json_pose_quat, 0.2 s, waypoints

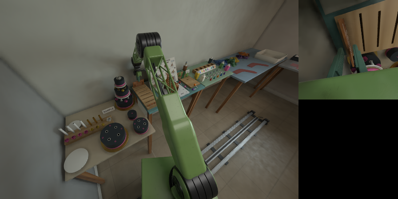R 1007 252 947, 0 -1 -100, -90 -44 0, 26. Base. Camera 21 189 1633, 70 -5 -71, -7 -100 0
{"arm": {"position": [1.007, 0.252, 0.947], "rotation": [0.002, 0.850, -0.527, 0.001], "gripper": 0.026}, "base": [0.000, 0.000, 0.000]}

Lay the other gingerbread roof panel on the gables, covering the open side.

{"arm": {"position": [1.007, 0.252, 0.935]}}
